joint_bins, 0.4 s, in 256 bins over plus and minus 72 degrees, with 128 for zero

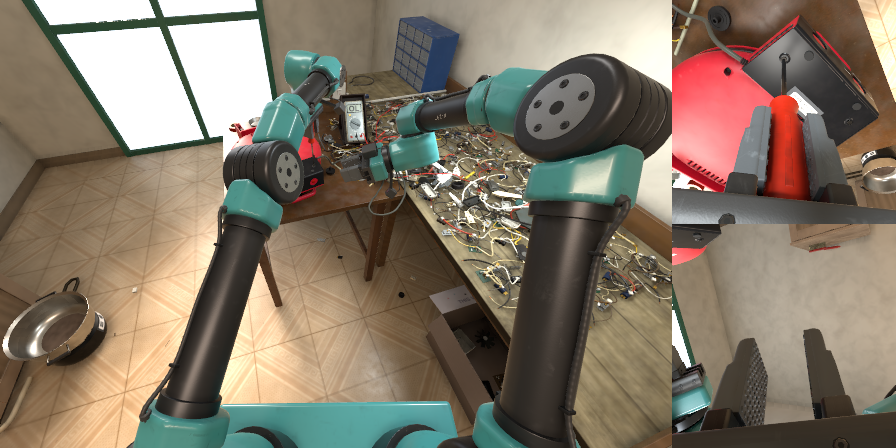R joints -7 39 89 59 57 -115, 642 -36 281, 8 92 -38, -100 9 0, 29. L joints -18 68 28 -20 82 82, 848 72 278, 13 -3 -99, -88 46 -13, 21. Camera 47 -1 739, 66 -1 -75, -1 -100 0

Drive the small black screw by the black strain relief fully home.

128 128 128 128 128 128 80 128 125 134 128 125 73 0
